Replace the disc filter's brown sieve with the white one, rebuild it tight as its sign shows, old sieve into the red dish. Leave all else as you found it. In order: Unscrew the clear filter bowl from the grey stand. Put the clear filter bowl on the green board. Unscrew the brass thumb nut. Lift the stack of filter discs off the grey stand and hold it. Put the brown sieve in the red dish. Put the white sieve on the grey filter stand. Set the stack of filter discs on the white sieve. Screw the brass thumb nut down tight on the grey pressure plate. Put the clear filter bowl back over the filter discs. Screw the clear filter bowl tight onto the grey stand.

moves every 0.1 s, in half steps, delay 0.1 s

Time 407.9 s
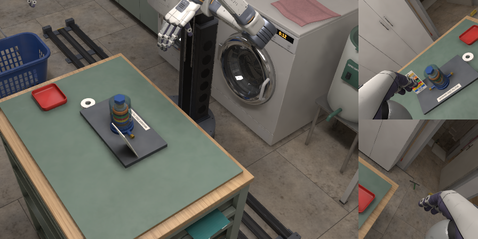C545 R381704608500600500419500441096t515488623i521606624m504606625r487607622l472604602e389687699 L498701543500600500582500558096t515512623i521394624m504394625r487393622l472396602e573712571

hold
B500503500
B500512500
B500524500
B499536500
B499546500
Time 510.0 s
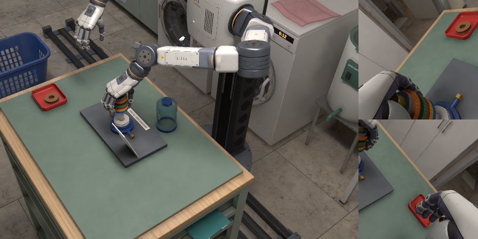C545 R424733581500600500444500417066t515506624i521587625m504588626r488588622l472590609e423702682 L452753516500600498596500527046t514485624i521424625m504423625r487429622l472427609e555690500

L500528500
L500532500
L500532500
L500530500
L500528500
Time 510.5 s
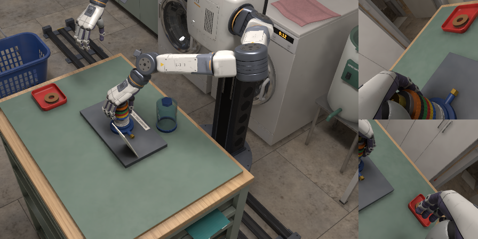C545 R424733581500600500444500417066t515506624i521587625m504588625r488588622l472590609e423702682 L452761516500600498596500527046t514485624i521424625m504423625r487429622l472427609e553693499

L500524500
L500516500
hold
hold
L500500500
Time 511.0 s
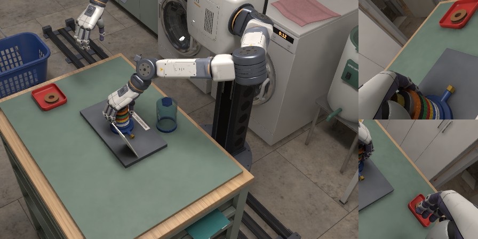C545 R424733581500600500444500417066t515506624i521587625m504588626r488588622l472590609e423702682 L452764516500600498596500527046t514485624i521424625m504423625r487429622l472427609e553694499

hold
L500502500t501487499i499508499m500505499
Lt500496500i500503500m500502500
Lt500501500i500499500m500499500r500499500l500499500
R500500500 Lt500503500i500497500m500497500r500496500l500496500
Lt500505500i500495500m500495500r500494500l500494500
Lt500509500i500489500m500490500r500485500l500484500
Lt501507500i500491500m500492500r500486500
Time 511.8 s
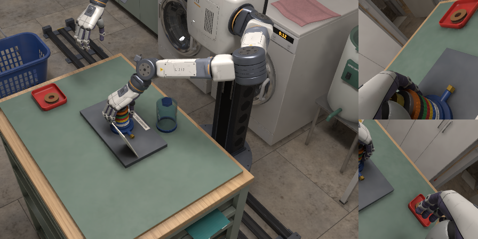C545 R424733581500600500444500417066t515506624i521587625m504588625r488588622l472590609e423702682 L452765516500600498596500527055t514489625i521420625m504419625r487424622l472422609e553695499

Lt501504500i500495500r500490499
L500496500t501500500m500499500
L500486500
L500470500
L502454500e510474505
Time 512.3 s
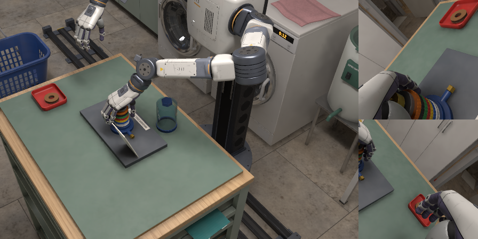C545 R424733581500600500444500417066t515506624i521587625m504588626r488588622l472590609e423702682 L452763516500600498596500527066t515494625i521413625m504412625r487412621l472410609e553693499

L502440500502500500500
L502432500
L502436498502500500500
L502460498
L500486500
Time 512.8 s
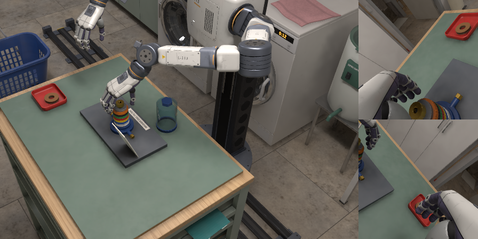C545 R424733581500600500444500417066t515506624i521587625m504588626r488588622l472590609e423702682 L453747516500600499596500527066t515494625i521413625m504413625r487412621l472410609e556688500

hold
hold
hold
L500500500500472500500t500494500i500506500m500506500r501507500l500505500
L498500500500442500500t500488500i500512500m500512500r501513500l500511500e471470518
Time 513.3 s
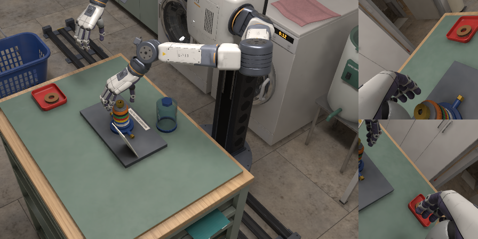C545 R424733581500600500444500417066t515506624i521587625m504588626r488588622l472590609e423702682 L453747516500600500596500528066t515494625i521413625m504413625r487412621l472410609e555687500

L498500502500422500500i500512500m500512500r500512500l500511500
L498500502500416500500t500490500i500506500m500506500r500505500l500509500
L498500500500412500500t500497500i500502500m500501500r500505500e433472537
L498500498500410500500t500498500i500503500m500503500
L498500498500412500500t500498500m500502500
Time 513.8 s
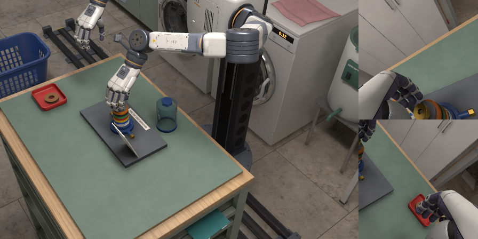C545 R424733581500600500444500417066t515506624i521587625m504588626r488588622l472590609e423702682 L453747516500600500553500585041t515481625i521425625m504424625r488425621l472425610e540679509

L498500500500414500500t500491498i500506499m500504499e427492543
L498502500500412500500t500497500i500502500m500501500
L498500500500412498500t500501500i500499500m500501500
L498500498500412498500e435516541
L500502498500414500500i500499500
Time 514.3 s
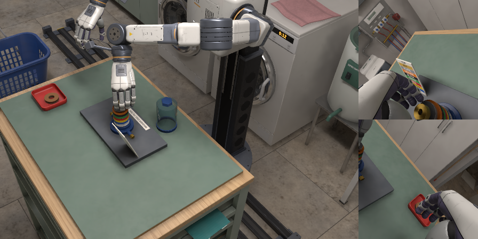C545 R424733581500600500444500417066t515506624i521587625m504588626r488588622l472590609e423702682 L452747516500600500477500597034t515477624i521428625m504427625r488427621l472425610e523681519

L500502498500414500500
L500500498500414500500e449528534
L500500498500412500500
L500500500500418500500e459524533
L500502500500448500500
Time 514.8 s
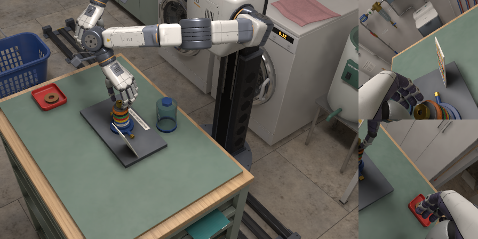C545 R424733581500600500444500417066t515506624i521587625m504588626r488588622l472590609e423702682 L452747515500600500415500552036t515479624i521428625m504428625r488427621l472425610e510688527

L500500498500480500500
L502500498
hold
hold
hold
